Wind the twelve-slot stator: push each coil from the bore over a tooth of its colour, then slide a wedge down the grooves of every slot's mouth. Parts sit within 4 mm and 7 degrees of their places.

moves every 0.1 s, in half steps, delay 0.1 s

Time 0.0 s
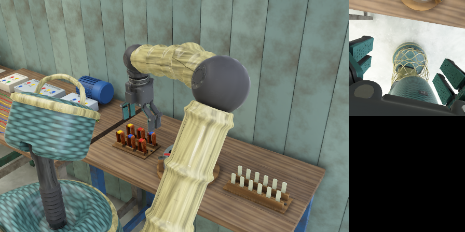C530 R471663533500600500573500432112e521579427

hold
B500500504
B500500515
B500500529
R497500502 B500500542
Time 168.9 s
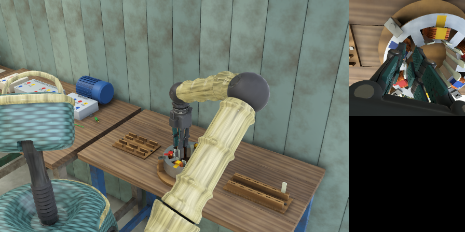C530 R505722592501600499564499424016e549615492

R503474498503490500500
R522464486503478500500
R544464472506468501500e553500450
R558474461506464501500e569508438
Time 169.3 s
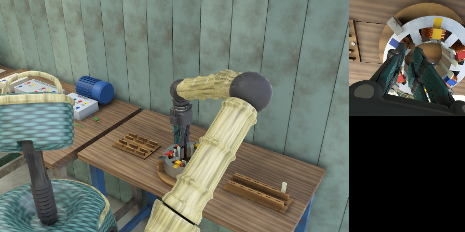C530 R507718590501600501571500430016e551614488

R566488455506464501500e569514435
R568496457506464501500e568520434
R568498457506464501500e568524434
R569498455504462499500e567528432
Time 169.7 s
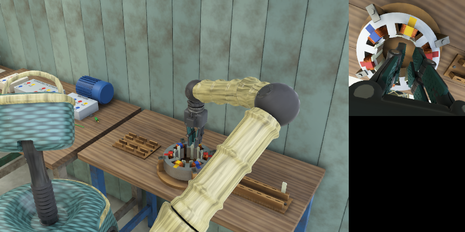C530 R521714581499600506588504452016e566617474

R566498455504464499500e562532433
R566500455506464501500e560536430
R569500455506464501500e559540428
R569500455504464499500e554542429
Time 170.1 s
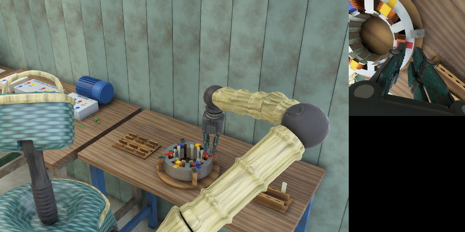C530 R536714571496599510598506479016e581624458

R569500455504464499500e550546430
R568500457504464499500e547548430
R568498457504464499500e544550429
R568498457506462501500
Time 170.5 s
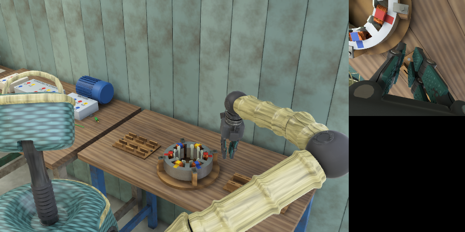C530 R552714561493599513600506508016e593635442

R569500455506462501500
R569500455506464498500
R568498457506464498500
R566498455504464499500e525562441
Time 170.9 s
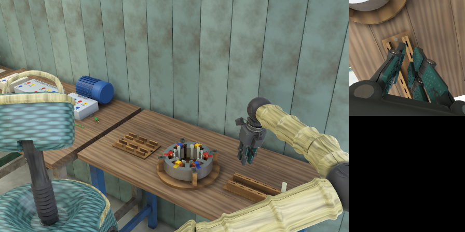C530 R567714551488598515593505536016e601647426

R569500455504464499500
R570500457504462499500
R568502457506462501500
R564508459506464501500
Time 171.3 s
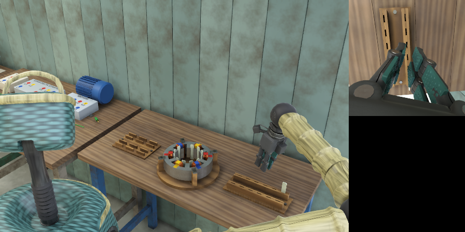C530 R583714541484597516579503561016e606660413

R561516461504466499500
R544532472503472498500
R525540484503480498500
R510534493502488499500
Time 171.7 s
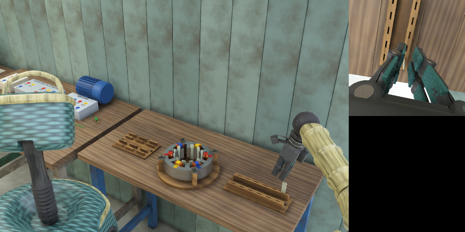C530 R596719533480597515561501579016e608672404

R499520498
R496508501
hold
hold
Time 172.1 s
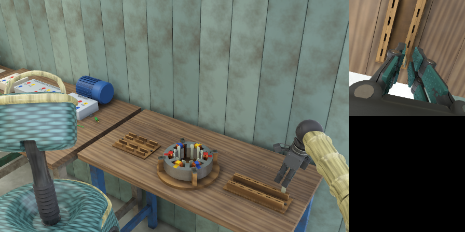C530 R598725532479597515557500582016e608674403

hold
hold
hold
R498500501
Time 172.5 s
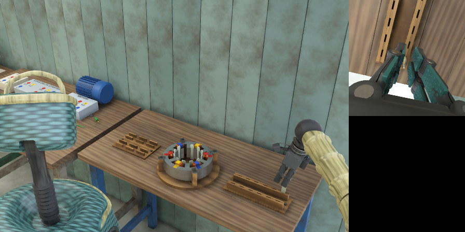C530 R597724532479597515557500582016e608674403

R498500501
hold
hold
hold
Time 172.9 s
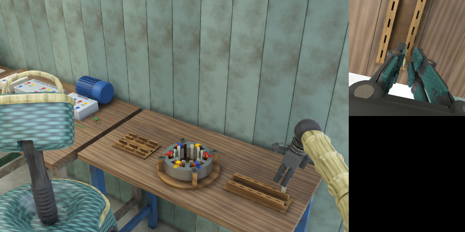C530 R597724532479597515557500582016e608674403

R497498500500500500484
hold
hold
hold
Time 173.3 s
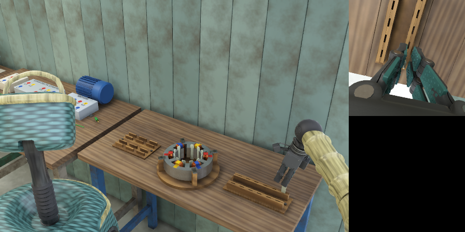C530 R597724532479597515557500582002e608674403

hold
hold
R500492500
R498478501
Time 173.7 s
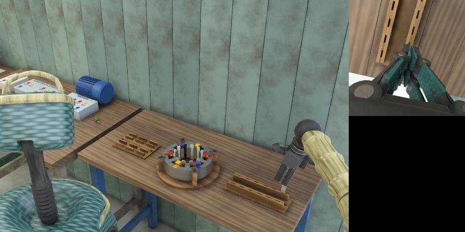C530 R597724532479597515557500582001e608674403

R494456502
R490430503499498498500
R475418514499494498500
R450422530500490500500e490444537
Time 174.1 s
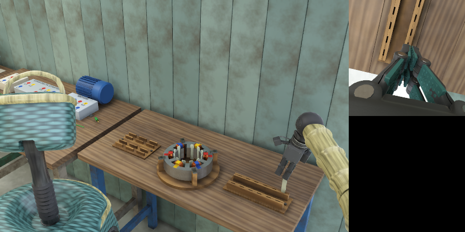C530 R597715532479597515557500582001e607670404

R426440545500486500500e487438552
R414460555500482500500e484438562
R407474560500480500500
R407488560500478500500
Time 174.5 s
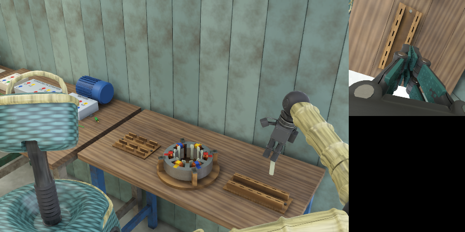C530 R583702541478597512548500588001e604656416

R409496559501476502500
R412500556501476502500
R418502557501476502500e474468575
R418504557502476503500
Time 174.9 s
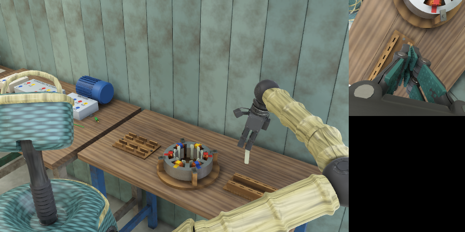C530 R562700554477597507531500595001e598643432

R412502559501476502500
R409498559501476502500
R409498559501476502500e460478583
R412502559501476502500e458484584
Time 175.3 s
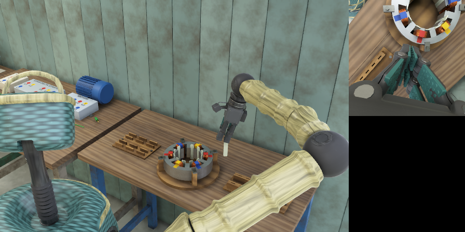C530 R543700568475597503513501599001e590636451

R413502558500476500500e454486582
R411500557500478500500e451490582
R412498556501480502500
R418500554501482502500
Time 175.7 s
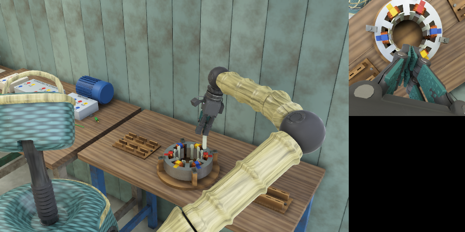C530 R524700581475597498495501600001e580632470

R430506547503486500500
R446516535503490500500
R466522521
R486522508500498500500
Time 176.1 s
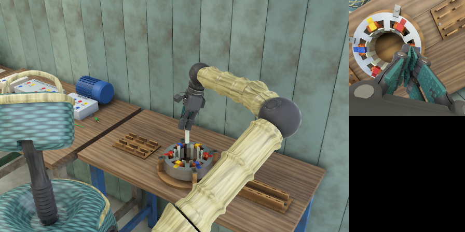C530 R509702591475597495483500599001e570631484

R498514501
R502506499
hold
hold
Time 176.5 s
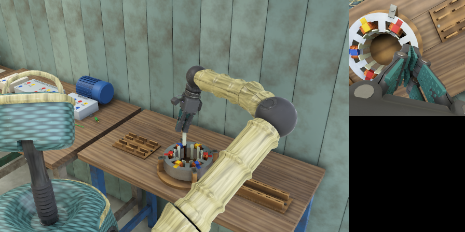C530 R507705592475597495482501598001e568632486

hold
hold
hold
R500500500
R502500499
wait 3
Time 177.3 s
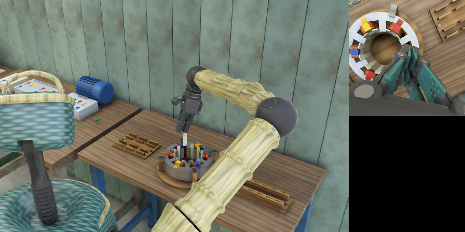C530 R507705592475597495482500598001e569632486

R498506501
R501512502
R502514499e507512500
R499516496
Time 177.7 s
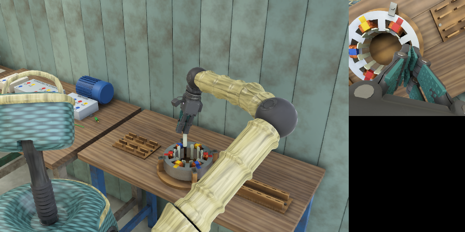C530 R508707592475597495482501598001e569633486

R500522497
R498528501
R500534503
R500538503
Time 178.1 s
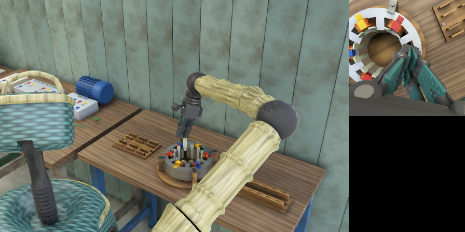C530 R507713592475597495482501598001e570635487

R500536500
R499532498
R499526498
R499520498
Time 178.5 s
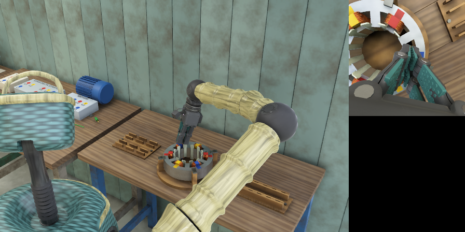C530 R508720592475597495482501598001e570638489

R500510500
hold
hold
R497500500500500500510
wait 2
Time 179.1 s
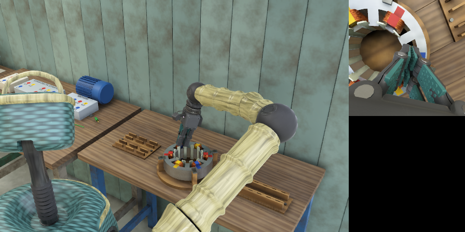C530 R508722592475597495482501598001e570639489

hold
hold
hold
R500498500
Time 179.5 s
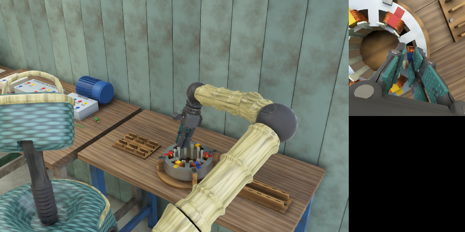C530 R507722592475597495482501598016e570638489

R500488500e505502496
R502474499
R508450494501500494500
R519430488502500489500
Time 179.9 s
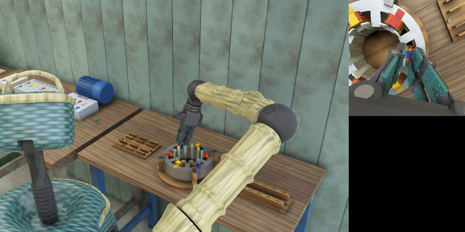C530 R508718592475597495482501598016e571638488

R533422480504500485500
R542428476503500480500e503458460
R542442476503500478500
R536458481503500478500
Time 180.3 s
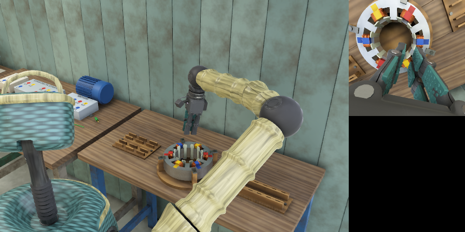C530 R516702588487599498483500598016e570629481

R524474485503500480500
R513484490502500486500
R508492497501500492500
hold
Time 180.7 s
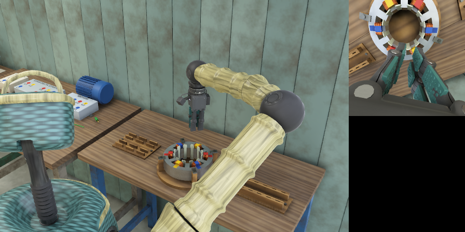C530 R521697585500600500483500599016e569622476

hold
R498500501
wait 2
R498502501
hold
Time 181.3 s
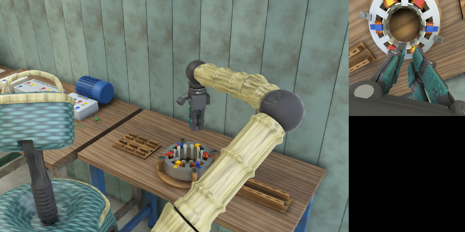C530 R521697585500600500483500599016e569621476

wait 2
R499498498500500500540
R497498500500500500540
R498500501500500500540
R500500500500500500540
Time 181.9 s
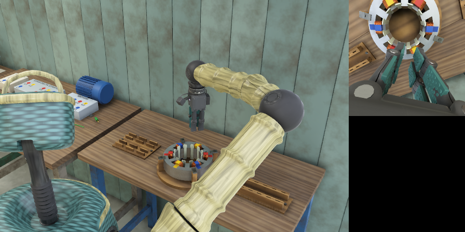C530 R521697585500600500483500598028e568621477

R500500500500500500540
R499498498500500500540
R497498500500500500533
hold
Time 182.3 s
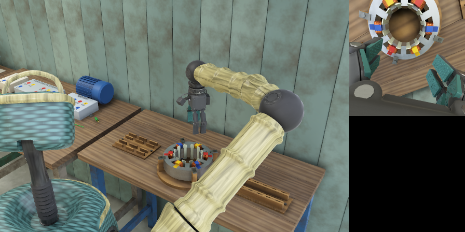C530 R521697585500600500483500598102e568621477

R500500500
hold
hold
hold
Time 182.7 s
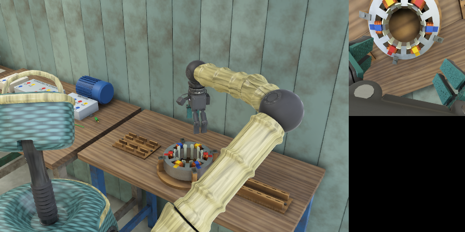C530 R521697585500600500483500598112e568621477

hold
hold
R499498498
hold
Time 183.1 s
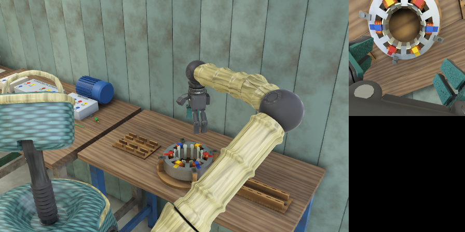C530 R521697585500600500483500598112e568621477

hold
hold
hold
hold
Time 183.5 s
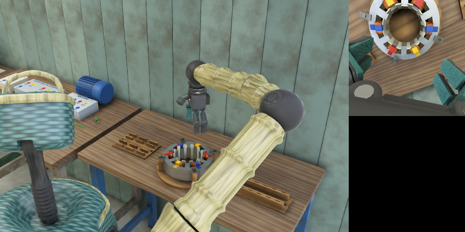C530 R521697585500600500483500598112e569621476

done
